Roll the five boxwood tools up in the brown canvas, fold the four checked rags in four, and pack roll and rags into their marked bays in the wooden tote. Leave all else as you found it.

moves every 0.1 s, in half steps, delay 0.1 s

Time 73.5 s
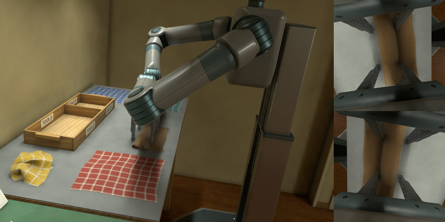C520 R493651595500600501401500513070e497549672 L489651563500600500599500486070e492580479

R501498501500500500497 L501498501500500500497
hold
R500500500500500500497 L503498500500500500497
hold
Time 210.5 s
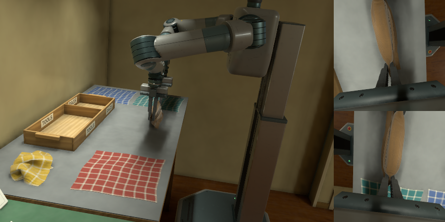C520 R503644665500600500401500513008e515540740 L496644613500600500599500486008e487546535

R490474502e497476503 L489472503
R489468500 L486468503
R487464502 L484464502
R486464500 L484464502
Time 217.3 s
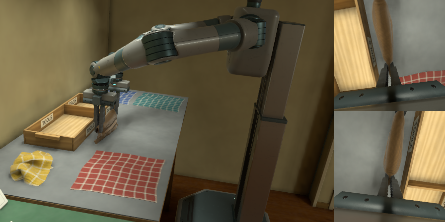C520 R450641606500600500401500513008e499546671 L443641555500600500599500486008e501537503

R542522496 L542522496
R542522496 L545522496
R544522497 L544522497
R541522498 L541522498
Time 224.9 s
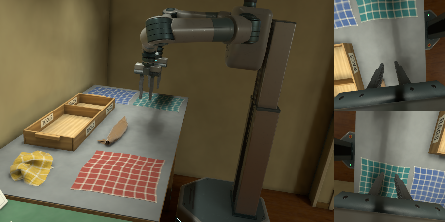C520 R494623687500600500401500513039e511526765 L486623630500600500599500486039e498529550

R526528583 L523528583
R532536605500504500500 L528536604500504500500
R537540615500504500500 L531540615
R538542619500504500500e565516595 L531540621500504500500e465540618
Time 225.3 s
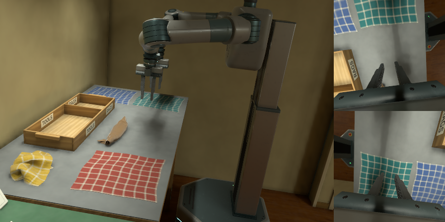C520 R497626696500600500401500514039e516527773 L488626639500600500599500485039e495532559

R538542619500504500500e569514593 L533542619e471542624
R538542619500504500500e574512590 L533542619500504500500e475540625
R538542619500504500500e577514587 L533542619e482540626
R538542619501504501500e580516581 L531542621501504501500
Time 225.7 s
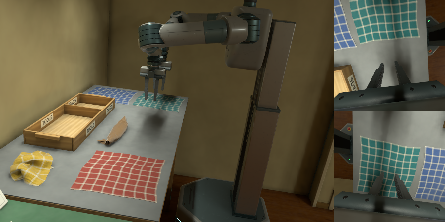C520 R501632712500600500401500516039e526530788 L492632655500600500599500484039e490538577

R538544619501504501500e583514579 L531542621501504501500
R538546614501504501500e581514572 L531546615501504501500
R532552597 L526550597
R526554572 L522554573
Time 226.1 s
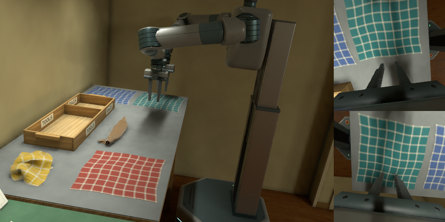C520 R507639730500600500402500518039e539532800 L496639673500600500598500482039e488544596

R515554542500502500500 L514556544501502501500
R509552520 L506552520
R504542507 L502542507
R501528501 L501528501
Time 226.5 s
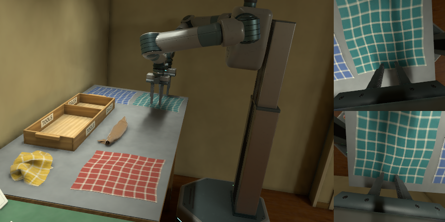C520 R510648741500600499402500519039e545536805 L499648685500600499598500481039e490551606

R503516500 L501516499
hold
hold
R501502499
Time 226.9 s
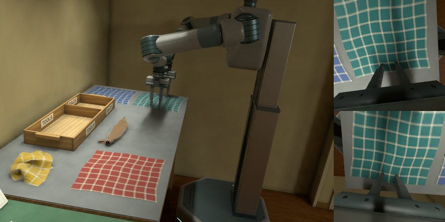C520 R510652742500600499402500520039e545538804 L499651685500600500598500480039e491553607

hold
hold
R500502500500500500495 L501502499500500500496
R499502499500500500490 L499502499500500500490
R497502500
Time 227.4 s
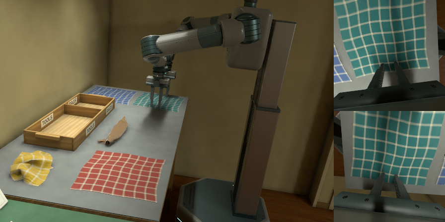C520 R510652742500600499402500520029e545538804 L499651686500600500598500480029e491553607

R497502500500500500495 L496502499500500500495
R496502499
R496502499501500501495 L496502499500500500495
L496502499
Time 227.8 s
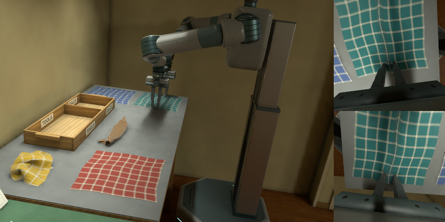C520 R510652742500600499402500520019e545538804 L499651686500600500598500480019e491553607

R497502500500500500495 L496502499500500500495
R497502500500500500500 L496502499
R496502499500500500495 L496502499500500500496
R496502499 L496502499
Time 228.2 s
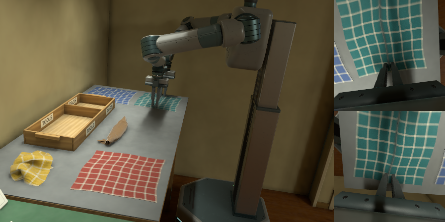C520 R509652742500600500402500520009e545538804 L498651686500600500598500480010e491553607

R496502499500500500497 L496502499500500500497
R496502499 L496502499
R496502499 L496502499500500500495
R496502499 L496502499
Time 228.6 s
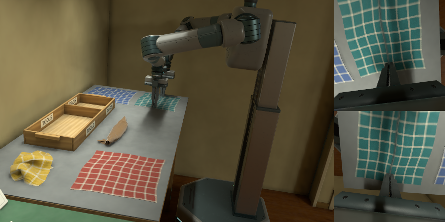C520 R508652742500600500402500520003e544538804 L497651686500600499598500480002e491553607

R496502499
L497502497
hold
hold
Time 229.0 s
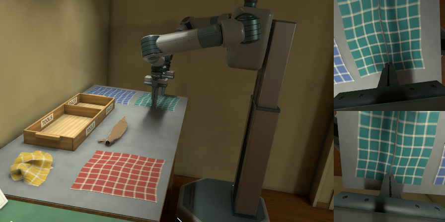C520 R508652742500600500402500520003e544538804 L497651686500600499598500480002e491553607

hold
R500484494 L498484493
R501462490 L500462489
R500438486e496464502 L500438483
R501418482 L502418480
R502410480 L501410479
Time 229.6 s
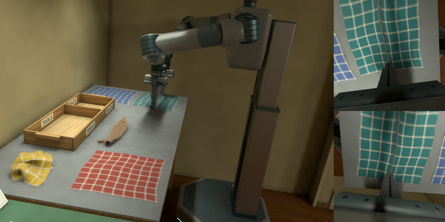C520 R507648742500600500402500520003e544536804 L496648685500600500598500480002e490551606

R501406482 L502406480
R497406486500496500500 L504406482500496500500e488440478
R495406487500494500500 L507406484500494500500e490440479
R493406490501490499500 L511406486500490500500e491440483
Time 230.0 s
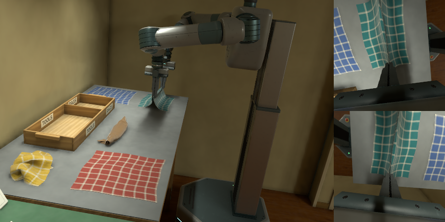C520 R507634739499600499402500519003e544528805 L496634682500600500598500481002e488542602

R488406492501488499500 L514408488500488500500e493444485
R479414496501478499500 L524414492500478500500e494450492
R472426501500468500500 L532428498499468499500e496462502
R462444505500460500500 L543444505499460499500e497474511
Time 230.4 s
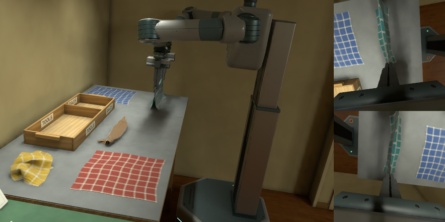C520 R506622738500600500401500515003e545520806 L497622681499600500599501485002e486533599

R458460507500454500500 L550462509499454499500e499486521
R453476505500450500495 L553476514500450500500
R453486503500448500500 L553486517500448500500
R452492498501448501500 L553492520500448500500
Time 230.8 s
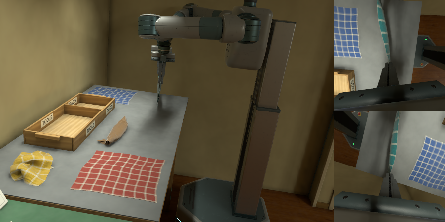C520 R499614739500600499400500491003e544516805 L504614682500600499600500509002e486530601

R453494494501448501500 L553496523501448499500
R456498491501448501500e468494472 L553498526501448499500
R457498490501448501500 L553500528501448499500
R457498487500448500500 L550498531500448500500
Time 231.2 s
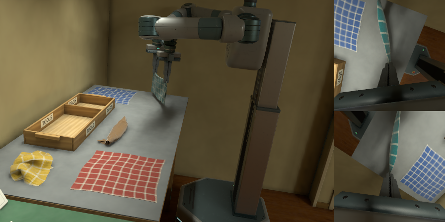C520 R493613739500600500405500468003e540515802 L511613685500600500595500532002e486532606

R459496483499448501500 L549498536500448500500
R460498478499448501500 L546498538500448500500
R463498475500448503500 L543500541500448500500
R465498473501448501500 L542500543500448500500
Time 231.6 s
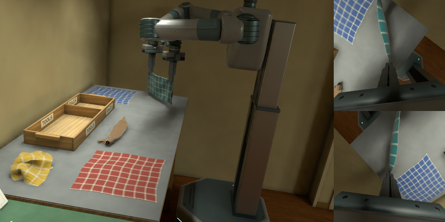C520 R485613737500600499419500441003e536515798 L519613691500600500581500559002e487534614

R468498470501448501500 L539498546500448500500
R471498470500448500500 L537498549501448501500
R474498467500448500500e468500467 L534498552501448501500e514510558
R477498467500448500500 L532498553501448501500
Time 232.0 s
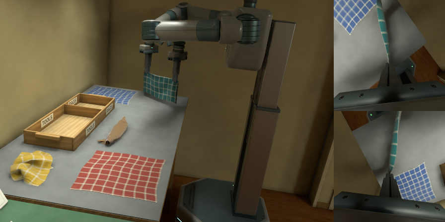C520 R480613733500600500438500421003e532515794 L525613698500600499562500579002e489537622

R479498464500448500500 L528498554500448500500
R482498461500448500500 L525498555501448499500
R485498461500448500500 L521498556503448500500
R489498462500452500500 L518498553501452501500
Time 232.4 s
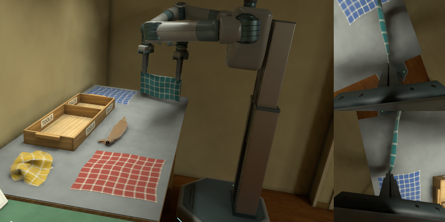C520 R477613729500600500458500409003e527515789 L529613705500600499541501591002e492538631

R492496468499460501500 L514498546501460501500
R495496476499472501500 L511498532500472500500
hold
hold
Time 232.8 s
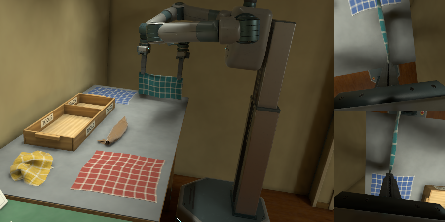C520 R475613723500600499483500401003e525516786 L531613714500600500517500599002e494540638

hold
hold
hold
R501498499
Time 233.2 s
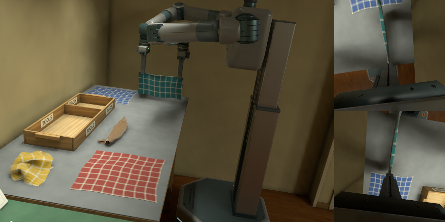C520 R474613723500600499486499401003e524516785 L531613715500600500514500599002e495540639

hold
R500498497 L503498497
L503498494
hold
